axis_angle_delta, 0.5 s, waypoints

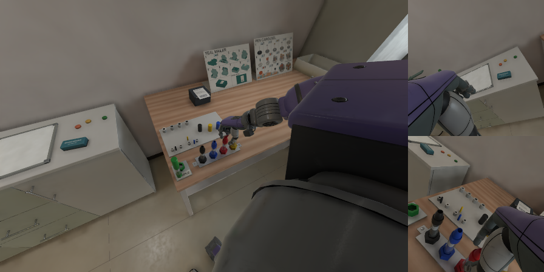R 294 -379 122, 1 11 -99, 100 -5 0, 18, tips 15 23 124, 15 70 126, 6 44 74, -10 40 66. L 447 264 445, 0 0 -100, -100 0 0, 96, tips 15 12 123, 21 -106 124, 4 -106 125, -13 -107 122. Base. Head -45 50. Camera 103 -55 578, 45 -45 -77, -71 -71 0

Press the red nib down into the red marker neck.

right position: 0.0 -0.5 3.6; rotation: -1.00 0.00 -0.02 2.2; gripper: 1.6; thumb: 0.0 0.2 0.0; index: -0.1 -0.2 -0.1; middle: 0.0 0.0 0.0; ring: 0.0 0.0 0.0
left position: 0.0 0.0 0.0; rotation: 0.43 0.90 -0.07 0.2
base: 0.0 0.0 0.0
